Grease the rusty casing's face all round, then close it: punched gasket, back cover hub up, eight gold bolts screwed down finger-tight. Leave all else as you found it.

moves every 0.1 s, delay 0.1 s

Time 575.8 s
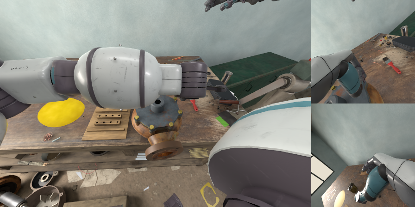C548 R572512419412538471469502595084t521506653i530610655m506610655e621454306 L529589346504599517504516401000t530445600i526440654m508445593e413533294 E462548

L490500492i500501500
L484500502e485497492
L481500503i500499500e482496490
L479500500e479497488
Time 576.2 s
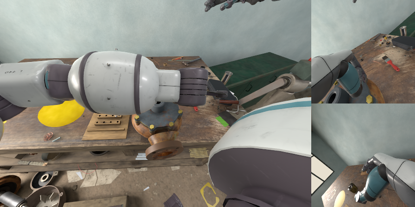C548 R572512419412538471469502595084t521506653i530610655m506610655e621454306 L525589342505598517504517401000t530446600i526444652m508445593e409532291 E462548

L479501499i499495502
L484501507i499497501
L492502519i499496501
L501500520i500499500
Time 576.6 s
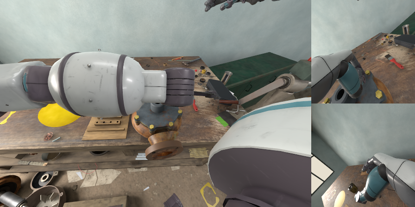C548 R572512419412538471469502595084t521506653i530610655m506610655e621454306 L518589343505598517504517402000t530446600i526441653m508445593e404533288 E462548

L509499509
L516500499e515497509
L521500497
L523500498i500501500
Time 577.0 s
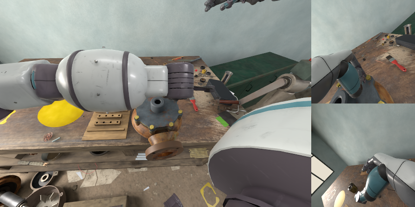C548 R572512419412538471469502595084t521506653i530610655m506610655e621453306 L521589347504598517504517402000t530446600i525437655m508445593e408532291 E462548

L523500499
L516500494i501505499
L508500482i501503499
L498500480e496498498
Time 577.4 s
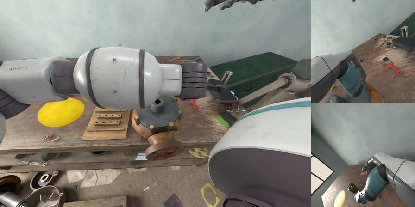C548 R572512419412538471469502595084t521506653i530610655m506610655e621453306 L529589346504599517504517401000t530446600i526440654m508445593e413532294 E462548

L490500491i500501500e491497495
L484500502i499499500e486497492
L480501503e480499489
L479500500
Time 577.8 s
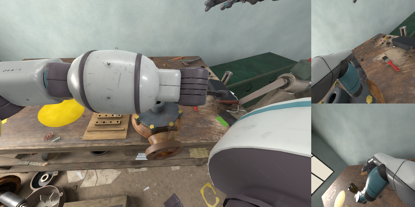C548 R572512419412538471469502595084t521506653i530610655m506610655e621454306 L525589342505598517504517401000t530447600i526443653m508445593e409532291 E462548

L479500499i499497501
L485501506
L492501519i499497501
L501501520
